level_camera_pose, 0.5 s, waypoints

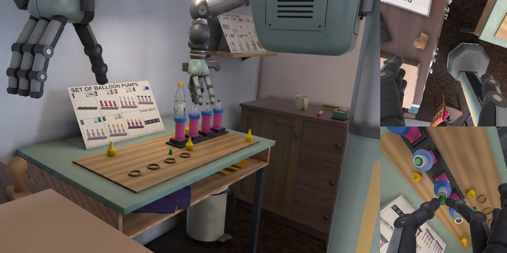R 32 226 1237, 1 100 -1, 40 -1 -92, 6, tips 0 -14 145, 23 91 137, 0 10 146, -23 92 138. L -185 75 519, 0 100 0, 47 0 88, 126, tips 0 76 145, 23 -74 147, 0 -74 147, -23 -74 147. Base. Camera 398, 1 26 96, 100 -5 0
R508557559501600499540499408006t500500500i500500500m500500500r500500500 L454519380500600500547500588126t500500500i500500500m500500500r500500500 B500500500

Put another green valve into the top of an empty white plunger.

R508556559501600499540499408000t500502499m500496498
